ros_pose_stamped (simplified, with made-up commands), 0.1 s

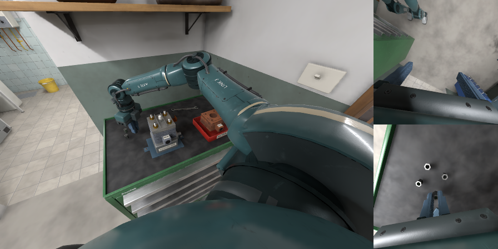R 571 -198 43, 1 0 -100, 40 -92 1, 12. L 352 416 274, 0 0 -100, 0 100 0, 110. Base. Head -46 42. Camera 88 -60 464, 52 -53 -67, -72 -70 0
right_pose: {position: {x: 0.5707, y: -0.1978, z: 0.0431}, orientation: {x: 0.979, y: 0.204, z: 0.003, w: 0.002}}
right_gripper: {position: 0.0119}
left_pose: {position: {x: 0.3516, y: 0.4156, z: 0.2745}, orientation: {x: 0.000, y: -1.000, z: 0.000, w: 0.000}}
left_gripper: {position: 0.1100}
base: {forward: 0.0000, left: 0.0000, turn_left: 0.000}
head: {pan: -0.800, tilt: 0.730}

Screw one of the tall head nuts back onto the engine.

right_pose: {position: {x: 0.5580, y: -0.2032, z: 0.0891}, orientation: {x: 0.947, y: 0.322, z: -0.002, w: 0.001}}
right_gripper: {position: 0.0000}
left_pose: {position: {x: 0.3512, y: 0.4156, z: 0.2746}, orientation: {x: 0.000, y: -1.000, z: 0.000, w: 0.000}}
base: {forward: -0.0002, left: -0.0001, turn_left: 0.000}
head: {pan: -0.798, tilt: 0.730}
